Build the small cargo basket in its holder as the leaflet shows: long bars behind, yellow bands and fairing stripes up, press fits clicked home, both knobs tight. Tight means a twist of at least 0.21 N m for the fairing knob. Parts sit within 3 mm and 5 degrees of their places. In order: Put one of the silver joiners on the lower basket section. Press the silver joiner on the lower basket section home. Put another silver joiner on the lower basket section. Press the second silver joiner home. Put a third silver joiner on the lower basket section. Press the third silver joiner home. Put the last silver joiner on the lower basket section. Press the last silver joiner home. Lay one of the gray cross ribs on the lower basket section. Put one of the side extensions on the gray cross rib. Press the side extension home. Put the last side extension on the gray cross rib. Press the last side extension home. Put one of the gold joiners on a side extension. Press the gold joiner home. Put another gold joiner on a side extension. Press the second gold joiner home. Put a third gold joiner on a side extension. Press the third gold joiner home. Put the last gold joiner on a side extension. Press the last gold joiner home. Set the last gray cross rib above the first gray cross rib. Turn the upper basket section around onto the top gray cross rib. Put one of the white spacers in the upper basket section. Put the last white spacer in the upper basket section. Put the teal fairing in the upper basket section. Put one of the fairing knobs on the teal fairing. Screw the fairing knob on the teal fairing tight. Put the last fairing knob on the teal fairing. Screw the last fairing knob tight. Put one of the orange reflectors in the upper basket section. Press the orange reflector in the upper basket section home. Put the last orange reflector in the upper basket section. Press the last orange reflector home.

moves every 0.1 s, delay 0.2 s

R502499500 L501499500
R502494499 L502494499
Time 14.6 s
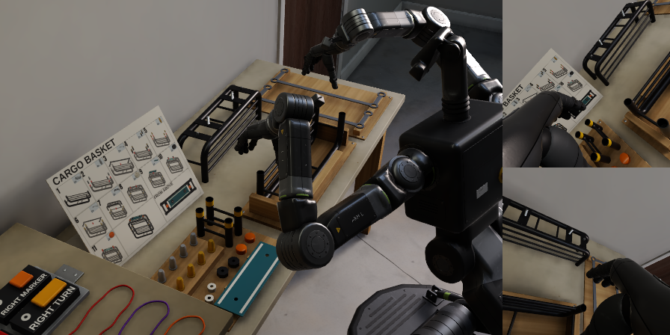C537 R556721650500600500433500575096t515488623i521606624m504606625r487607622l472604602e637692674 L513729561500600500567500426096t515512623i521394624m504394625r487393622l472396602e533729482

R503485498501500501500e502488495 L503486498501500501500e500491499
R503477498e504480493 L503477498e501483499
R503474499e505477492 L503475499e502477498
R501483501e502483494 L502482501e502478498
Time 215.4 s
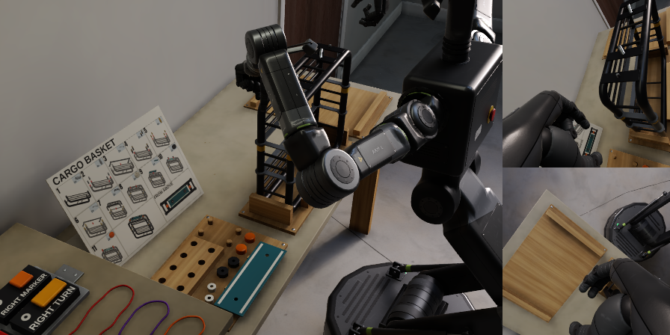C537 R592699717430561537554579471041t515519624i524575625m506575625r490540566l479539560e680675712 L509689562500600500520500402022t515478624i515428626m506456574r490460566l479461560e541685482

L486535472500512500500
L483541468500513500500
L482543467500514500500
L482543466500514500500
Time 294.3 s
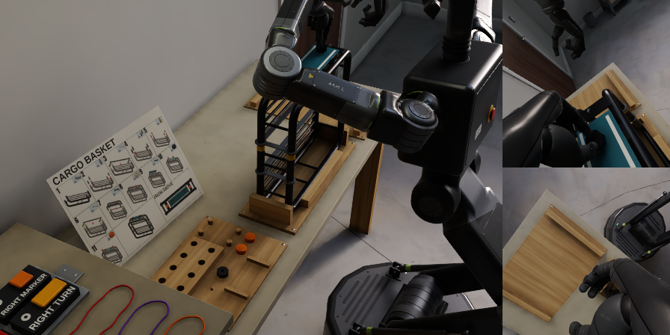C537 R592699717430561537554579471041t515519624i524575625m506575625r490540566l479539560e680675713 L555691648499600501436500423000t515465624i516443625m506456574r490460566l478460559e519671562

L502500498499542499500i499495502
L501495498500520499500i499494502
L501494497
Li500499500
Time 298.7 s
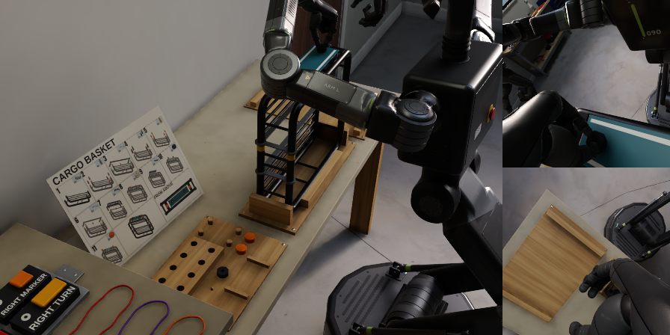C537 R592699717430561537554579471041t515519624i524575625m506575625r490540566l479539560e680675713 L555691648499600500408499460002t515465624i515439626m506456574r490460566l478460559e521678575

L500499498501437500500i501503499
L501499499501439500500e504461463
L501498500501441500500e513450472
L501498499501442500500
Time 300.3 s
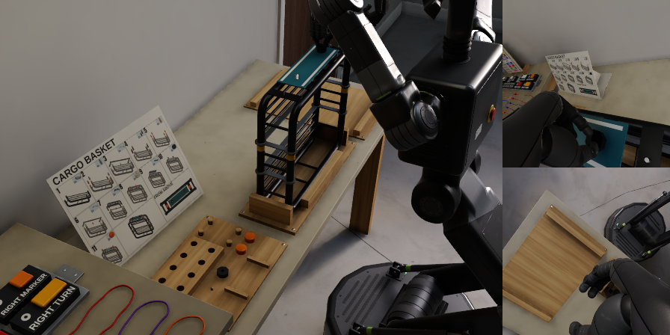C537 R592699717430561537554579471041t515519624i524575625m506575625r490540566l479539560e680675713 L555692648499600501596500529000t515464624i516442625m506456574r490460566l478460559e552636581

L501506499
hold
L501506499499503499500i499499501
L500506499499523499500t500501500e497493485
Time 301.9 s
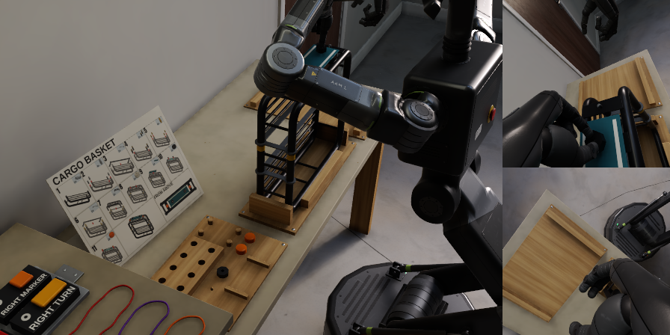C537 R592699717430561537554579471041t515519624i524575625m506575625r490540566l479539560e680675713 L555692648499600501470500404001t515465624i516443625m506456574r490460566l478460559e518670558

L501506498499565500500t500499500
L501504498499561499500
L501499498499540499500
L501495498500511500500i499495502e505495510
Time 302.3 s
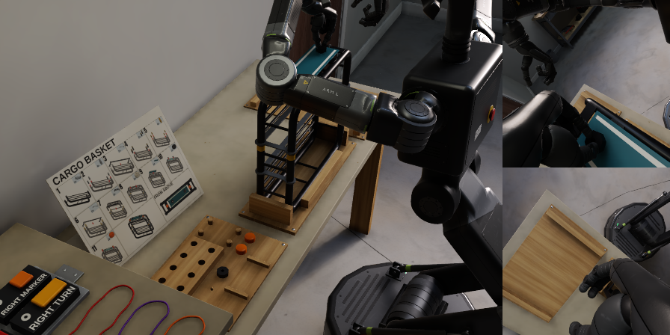C537 R592699717430561537554579471041t515519624i524575625m506575625r490540566l479539560e680675713 L555692648499600501414500449001t515466624i516443625m506456574r490460566l478460559e519679569

L500494498500477501500i499495502e494491480
L500495497501451501500i500499500e487489458
L500498497501439500500i501503499e489483455
L500499498501437499500e495473455
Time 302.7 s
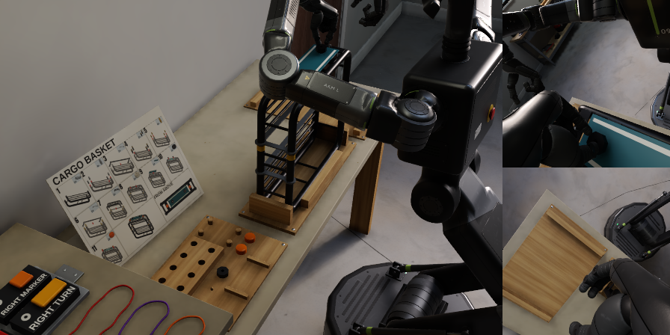C537 R592699717430561537554579471041t515519624i524575625m506575625r490540566l479539560e680675712 L555690648499600499419498442002t515465624i515438627m506456574r490460566l478460559e520677570

L501498500502439499500e506454460
L501498500502442500500e515446471
L501499499501443500500
L500499498501442500500
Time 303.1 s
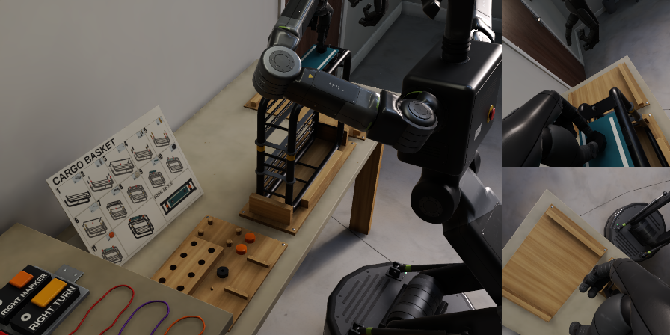C537 R592699717430561537554579471041t515519624i524575625m506575625r490540566l479539560e680675712 L555690648500600500479500402001t515465624i516441626m506456574r490460566l478460559e519667557

L500498499501441500500
L500498499501438500500e537456526
L501499499500436500500
L500499499500434500500e546466542
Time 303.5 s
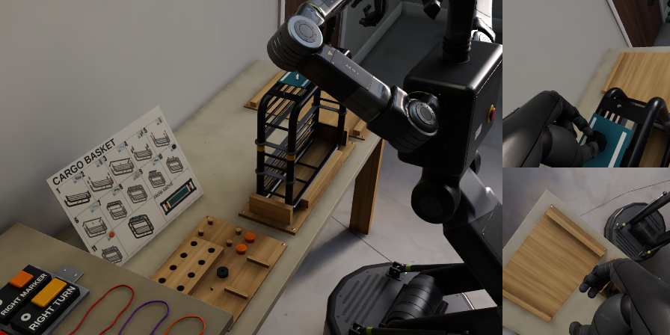C537 R592699717430561537554579471041t515519624i524575625m506575625r490540566l479539560e680675713 L555691648501600500564500423001t515465624i516441626m506456574r490460566l478460559e532645559

L500499499500434500500
L500498499500434500500
L501502498499446500500
L501507498499469500500
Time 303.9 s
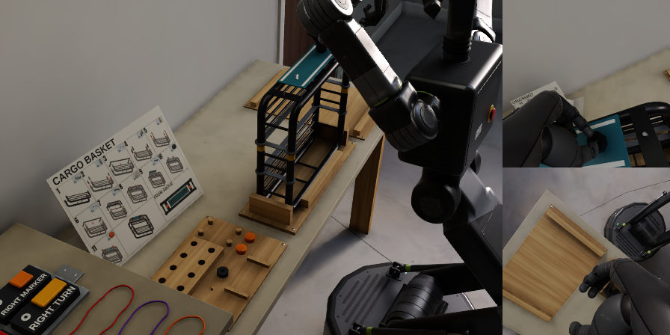C537 R592699717430561537554579471041t515519624i524575625m506575625r490540566l479539560e680675713 L555690648500600501600500502001t515465624i516441626m506456574r490460566l478460559e548635575

L500510498499500500500
L500506498500533500500e485500481
L501506499499556499500e471504465
L501506499499566499500i499499500e461513457
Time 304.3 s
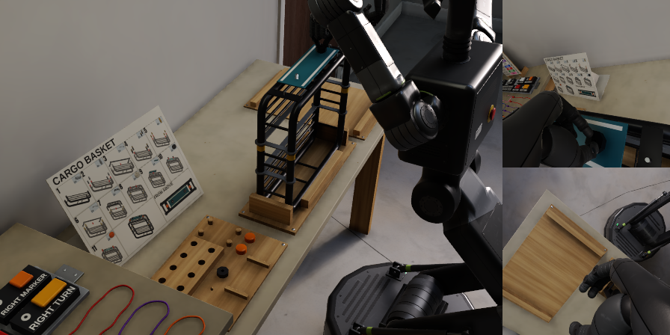C537 R592699717430561537554579471041t515519624i524575625m506575625r490540566l479539560e680675713 L555692648499600501598501520000t516465624i516442625m506456574r490460566l478460559e551635580

L501506499499568499500e455525456
L501506499499568500500t498501500e455535459
L501506499499567500500e457543464
L501506499499563500500i500500501e463546474
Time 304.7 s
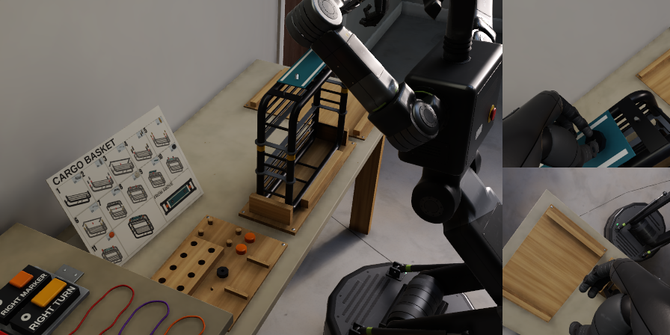C537 R592699717430561537554579471041t515519624i524575625m506575625r490540566l479539560e680675713 L555692648500600501572501431000t516464624i516441625m506456574r490460566l478460559e534642560

L501506499499560500500t499501501
L501506499499559500500
L501506498499558499500t501500500
L500506498499559499500
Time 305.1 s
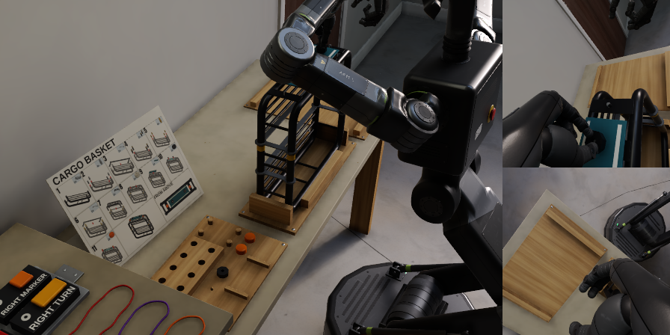C537 R592699717430561537554579471041t515519624i524575625m506575625r490540566l479539560e680675712 L555692648499600501499501400001t514465625i516443625m506456574r490460566l478460559e522659554

L500506498499561499500
L500506498499564500500i499498501
L501506498499565500500i499497500
L501503498499552500500
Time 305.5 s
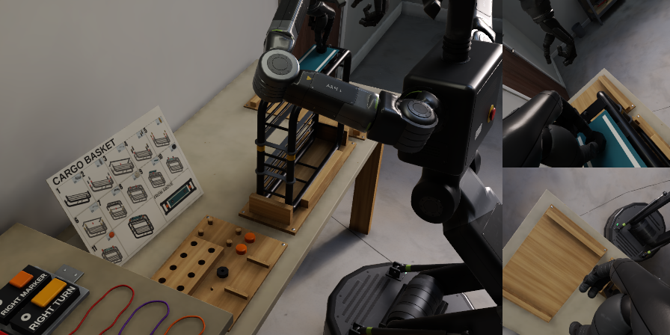C537 R592699717430561537554579471041t515519624i524575625m506575625r490540566l479539560e680675713 L555692648500600501428500431000t515465624i516443626m506456574r490460566l478460559e519674565

L500497498500528500500
L500494498500509500500i499496501
Lt499500500
Li500501500
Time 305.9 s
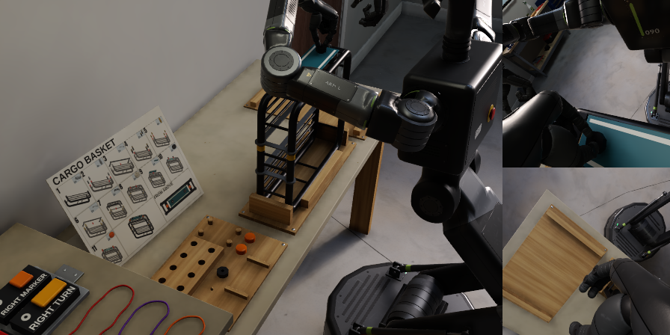C537 R592699717430561537554579471041t515519624i524575625m506575625r490540566l479539560e680675713 L555691648500600500405500470001t516465624i516441625m506456574r490460566l478460559e522677576

hold
hold
L500499499500475500500e492495476
L500499498500451500500
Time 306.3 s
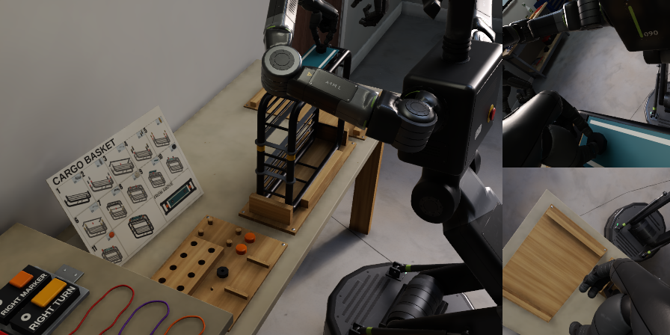C537 R592699717430561537554579471041t515519624i524575625m506575625r490540566l479539560e680675713 L555691648500600500404500471001t515465624i516441626m506456574r490460566l478460559e522676576

L500499496501439500500e489481448
L501498497501439500500e497472454
L501498498501439500500e506460461
L501499500501441500500
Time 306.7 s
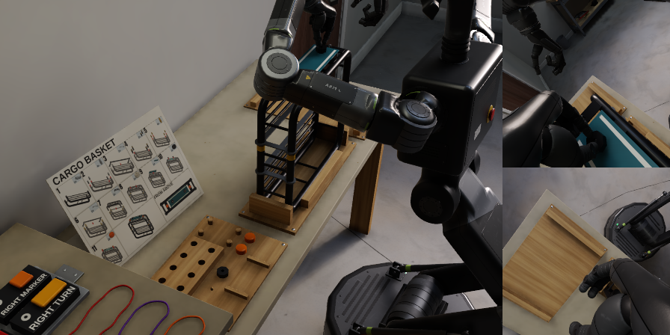C537 R592698717430561537554579471041t515519624i524575625m506575625r490540566l479539560e680675713 L555691648499600499447499415001t515465624i516442626m506456574r490460566l478460559e519669560

L501499500502443500500e520454486
L501499499502443500500
L500498498501442500500
L500498498500439500500e537456524
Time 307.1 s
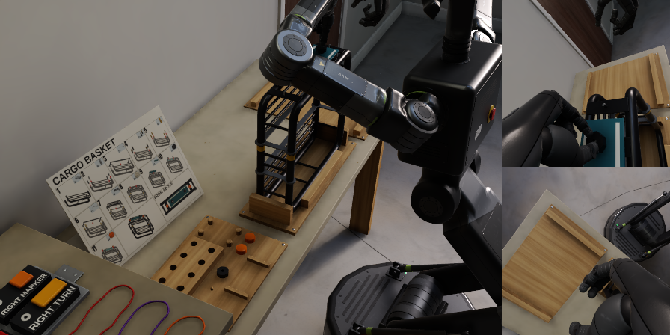C537 R592699717430561537554579471041t515519624i524575625m506575625r490540566l479539560e680675713 L555691648500600500514500401001t515465624i516442626m506456574r490460566l478460559e523656553

L500499499500435500500
L500499499500434500500e547465542
L501499499500434500500
L500499499500434500500
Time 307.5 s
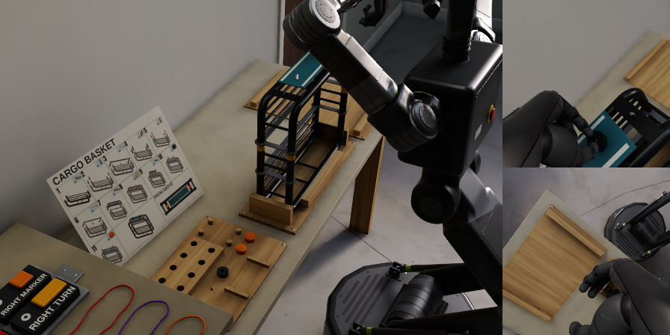C537 R592699717430561537554579471041t515519624i524575625m506575625r490540566l479539560e680675713 L555691648500600500583500444001t515465624i516442626m506456574r490460566l478460559e537639561

L501501499500441500500e528503547
L501506498499464500500
L500510498499493500500
L499508498499527500500
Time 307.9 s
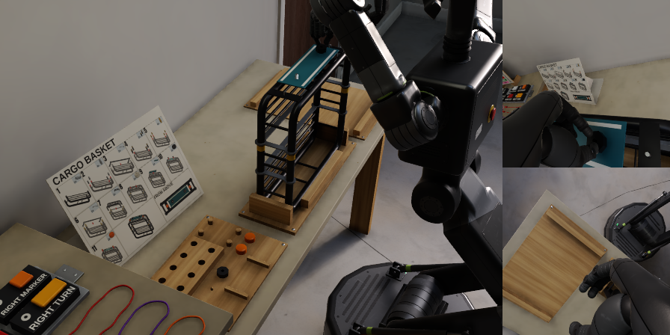C537 R592699717430561537554579471041t515519624i524575625m506575625r490540566l479539560e680675713 L555691648500600501596500527001t515465624i516442626m506456574r490460566l478460559e553635580

L500506498499552499500
L501506499499565499500
L501506499499567499500
L501506499499568499500i500498500
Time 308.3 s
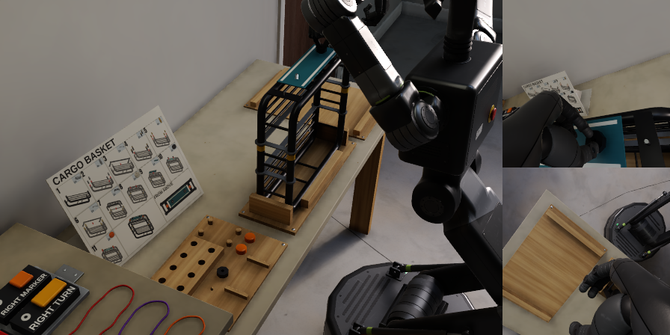C537 R592698717430561537554579471041t515519624i524575625m506575625r490540566l479539560e680675713 L555692648499600501599501485000t516465624i516443625m506456574r490460566l478460559e547636574

L501506499499566500500
L501506499499563500500i500498501
L501506499499561500500
L501506499499560499500e472557497
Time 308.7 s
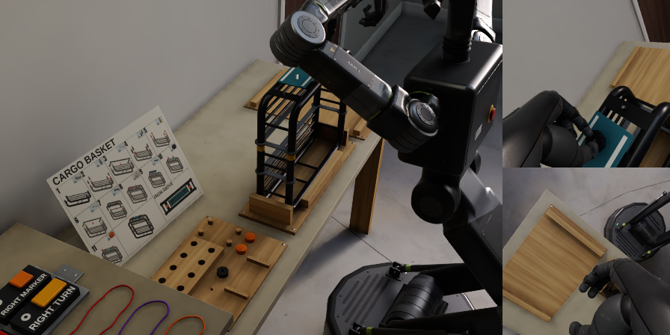C537 R592699717430561537554579471041t515519624i524575625m506575625r490540566l479539560e680675713 L555692648499600500541501409000t515464624i516442625m506456574r490460566l478460559e526652556

Re501500500 L501506499500559499500e476569516
L501506499499559499500e485566530
L501506498499562499500e496550538
L501506498499564500500i499496501e505531541
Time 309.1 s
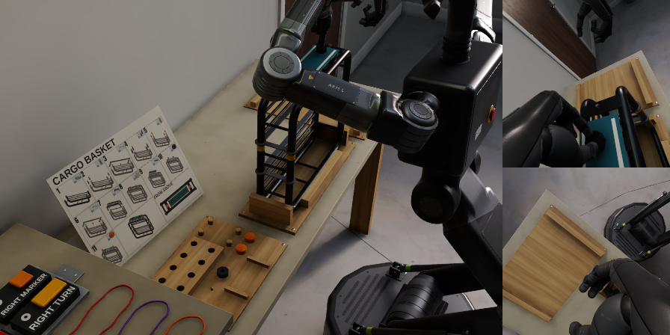C537 R592699717430561537554579471041t515519624i524575625m506575625r490540566l479539560e680675713 L555692648499600501464500407000t515465624i516443625m506456574r490460566l478460559e517675560

L501506498499566500500e512515543
L501503498499555500500e515502540
L501497498500531499500i499495501e510493521
L500495497500497500500
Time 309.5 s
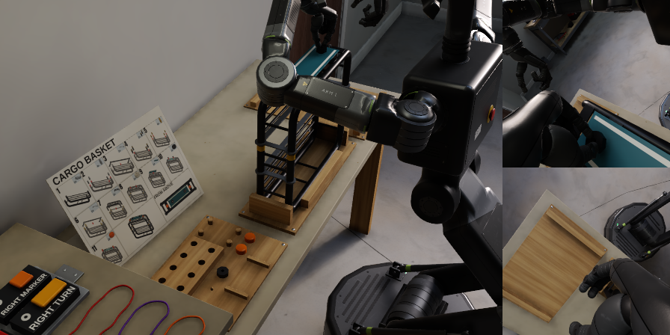C537 R592699717430561537554579471041t515519624i524575625m506575625r490540566l479539560e680675713 L555692648499600500407500462000t516465624i516443625m506456574r490460566l478460559e521681576

L499495497500465500500
L500496497500444500500i500501500e488485457
L501498498501437500500i500502499e491478453
L501498498502438500500e499467460
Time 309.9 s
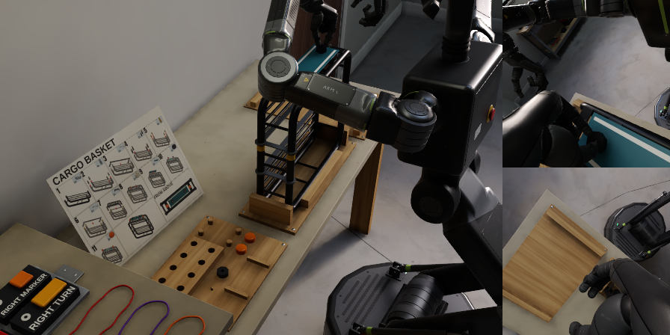C537 R592699717430561537554579471041t515519624i524575625m506575625r490540566l479539560e680675713 L555691648499600499425499434002t515465624i515439626m506456574r490460566l478460559e519677568

L501499500502440500500i500501500e509452465
L501498500501443500500e518444477
L501499499501443499500
L501499498501443499500
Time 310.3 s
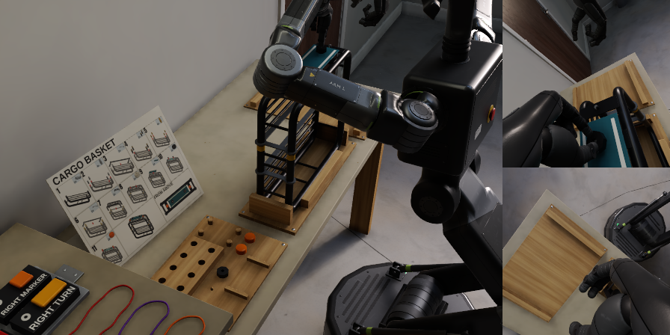C537 R592699717430561537554579471041t515519624i524575625m506575625r490540566l479539560e680675712 L555691648499600499497499400001t515465624i516441626m506456574r490460566l478460559e521660554

L500498499501440500500e532456519
L500498499500437500500
L500498499500435500500e545461540
L500499499500434500500
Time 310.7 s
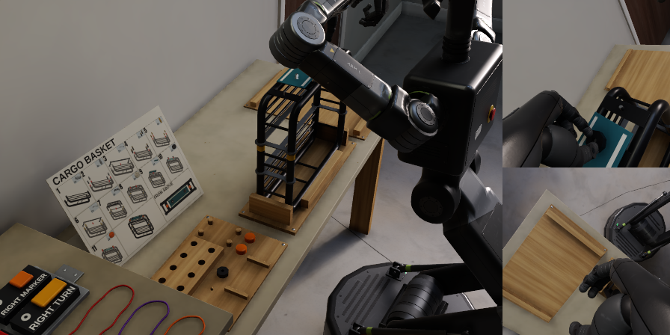C537 R592699717430561537554579471041t515519624i524575625m506575625r490540566l479539560e680675713 L555691648501600500570500429001t515465624i516441626m506456574r490460566l478460559e533643560

L500499499500433501500
L501500499499435500500
L501504498499454500500e521505537
L501510498499478500500e504511521
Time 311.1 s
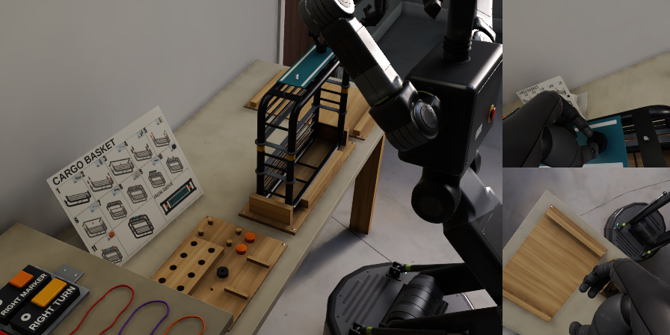C537 R592699717430561537554579471041t515519624i524575625m506575625r490540566l479539560e680675713 L555691648500600501599500510001t515465624i516441626m506456574r490460566l478460559e549635577

L500510498e496509509
hold
hold
L501506499t500499500
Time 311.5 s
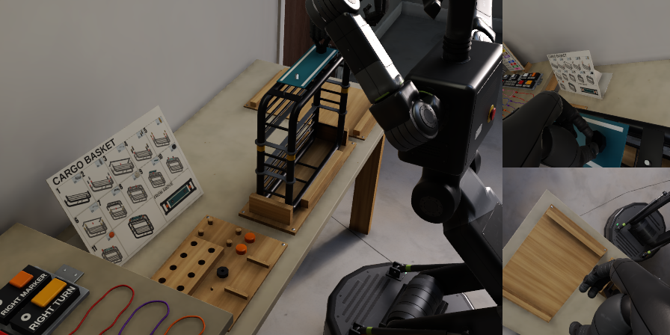C537 R592698717430561537554579471041t515519624i524575625m506575625r490540566l479539560e680674713 L555692648499600501595501530001t515465624i516443625m506456574r490460566l478460559e550637582

hold
L501506499499510499500e500497495
L500506499499533499500e492493478
L500506499499554499500e476500463
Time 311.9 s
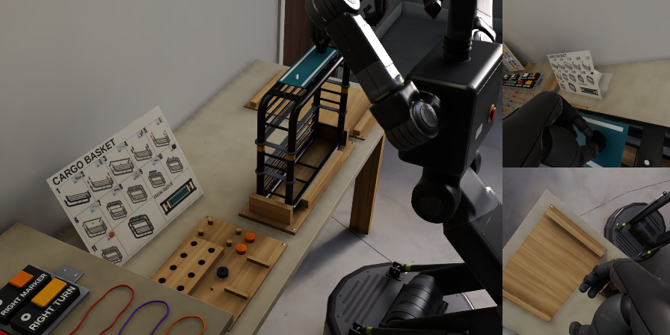C537 R592699717430561537554579471041t515519624i524575625m506575625r490540566l479539560e680675712 L555692648499600501596501526001t515465624i516442625m506456574r490460566l478460559e550637581

L500507499499565499500i500499500e459516458
L500507500499568499500
L501507501499567499500t498501500i500499500
L501504500499558500500t497502501
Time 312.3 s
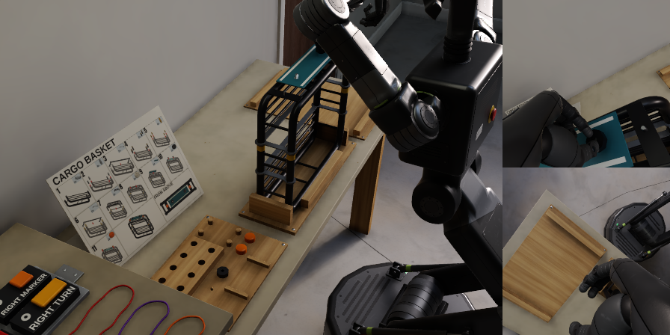C537 R592698716430561537554579471041t515519624i524575625m506575625r490540566l479539560e680675712 L555692648499600501587501451000t517463624i516442625m506456574r490460566l478460559e538640565

L501499499499535500500
L502495499t496503501
L502495499
Lt500501500
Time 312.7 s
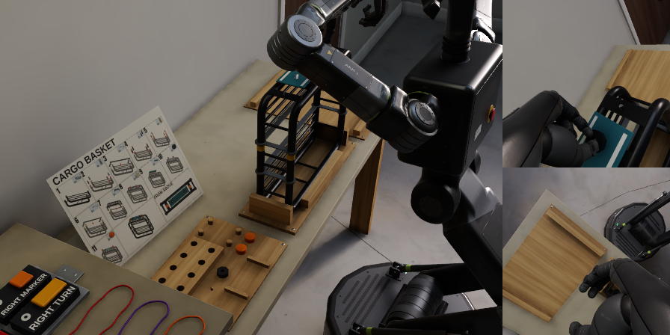C537 R592699717430561537554579471041t515519624i524575625m506575625r490540566l479539560e680675713 L555692648499600500551500414000t515464625i516442625m506456574r490460566l478460559e528649558

hold
Li500501500
Lt501501500i500499500
L500499499500483500500t501507500i499493500e512486509
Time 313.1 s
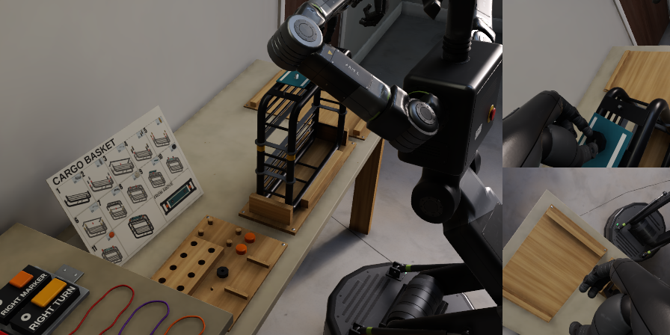C537 R592699717430561537554579471041t515519624i524575625m506575625r490540566l479539560e680675713 L555691648500600500550500414001t514465625i516441625m506456574r490460566l478460559e528649557

L500499499500460500500t501512500i499487500
L501498500500445500500t500512500i499487500e537466533
L501499499501441500500
L500499499500440501500
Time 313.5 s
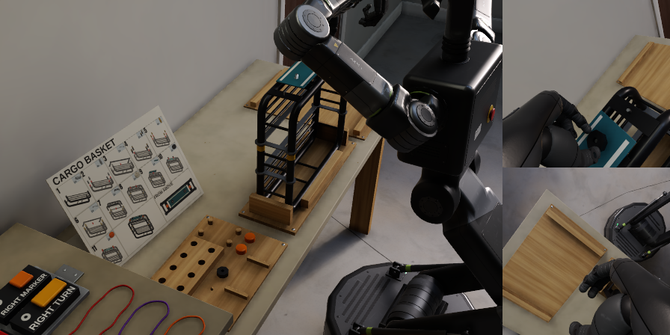C537 R592699717430561537554579471041t515519624i524575625m506575625r490540566l479539560e680675712 L555691648501600500582499442017t515475625i515431625m506456574r490460566l478460559e536641564

L499500498500440501500e539487542
L499499499500441500500
L499499498500442500500e522510541
L500502498499459500500
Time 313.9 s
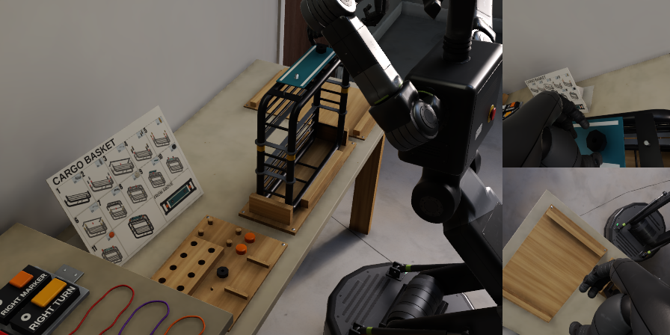C537 R592699717430561537554579471041t515519624i524575625m506575625r490540566l479539560e680675712 L555691648500600501600500510022t515479625i515427625m506456574r490460566l478460559e547636576

L499507498499481500500
L498509498500496500500
L499509497
L500506498
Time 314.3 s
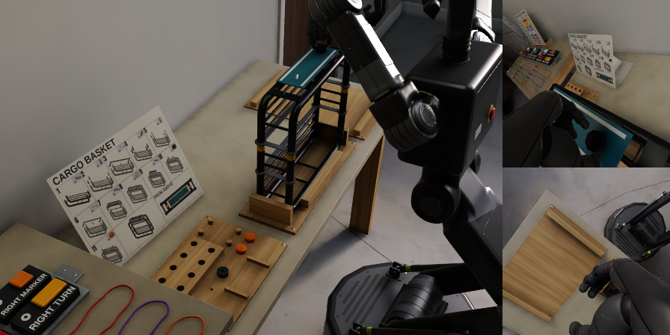C537 R592699717430561537554579471041t515519624i524575625m506575625r490540566l479539560e680675713 L555693648500600500584500554022t515479625i515427625m506456574r490460566l478460559e552640587

hold
hold
hold
hold
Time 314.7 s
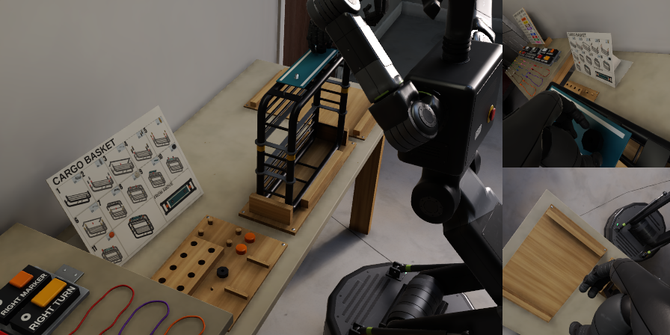C537 R592699717430561537554579471041t515519624i524575625m506575625r490540566l479539560e680675713 L555695648500600500584500554022t515479625i515427625m506456574r490460566l478460559e552640587

Lt500493500i500504500
hold
Lt500493500i500505500
Lt500499499i500505500
Li500505500
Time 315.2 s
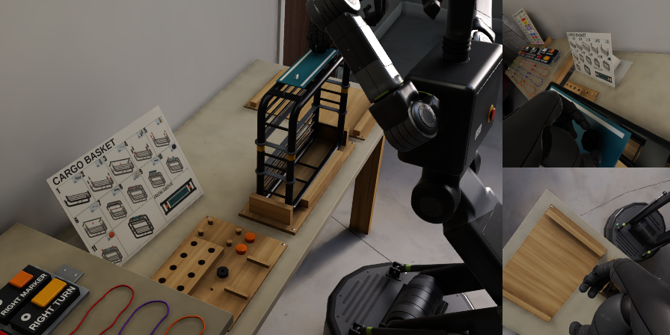C537 R592699717430561537554579471041t515519624i524575625m506575625r490540566l479539560e680675713 L555695648500600500584500553016t515475625i515430625m506456574r490460566l478460559e552640587

Lt500495499i500503500
Lt502478494i503517495m500500498r500499498l501500499
Lt504463486i505531487m500500497r500500497l501500497
L500499499500504500500t506457480i507537481m500500497r500500497
